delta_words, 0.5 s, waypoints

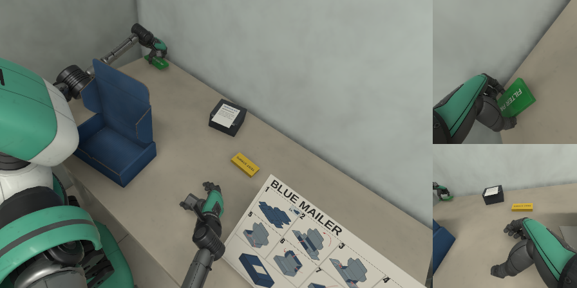R 26 710 383, -52 67 53, 71 0 70, 80, tips 15 -1 124, 21 94 125, 4 94 125, -13 95 122, -28 94 107. L -202 740 1131, -23 94 24, -69 1 -72, 36, tips 15 -10 124, 15 -77 125, 6 -45 63, -10 -42 56, -22 -41 51. Base. Camera 775, 10 76 64, 99 -13 0

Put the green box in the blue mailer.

R near 1 close 1t500500500i500500500m499499500r500500500l500502500 L right 6 up 38 near 42 cw 7 close 15t501487499i501512498m500500499r499498499l500499500 B500500500
